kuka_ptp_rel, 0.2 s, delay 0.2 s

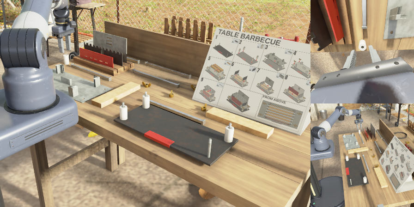R joints -45 76 27 0 77 120, 535 473 77, 0 1 -100, -97 -25 0, 41. Torso joints 533. Base. Camera -414 -871 582, 69 56 -45, 63 -77 2

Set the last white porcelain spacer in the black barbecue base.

PTP_REL {A1 0.03, A2 1.40, A3 0.10, A4 0.00, A5 -1.50, A6 -0.04}
GRIP(38.7)
